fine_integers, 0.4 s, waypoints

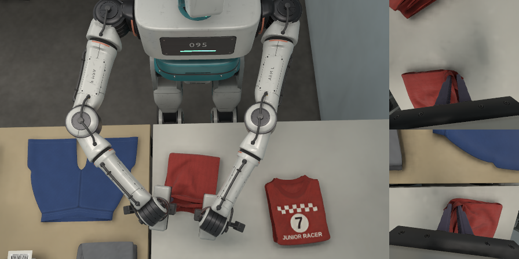R 538 -105 35, -17 9 -98, -98 13 18, 17. L 565 20 36, -18 -5 -98, 97 -14 -17, 17. Base. Camera 649 -10 1246, -29 0 -96, 1 100 -1
53843,-10531,3516,20091,-23120,-2780,1674,56456,2030,3570,-22962,-20001,2573,1697,0,0,0

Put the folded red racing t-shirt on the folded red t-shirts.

54779,-10610,5207,20514,-23529,-1855,1674,57485,1877,5181,-23469,-20365,1821,1697,6,-3,0
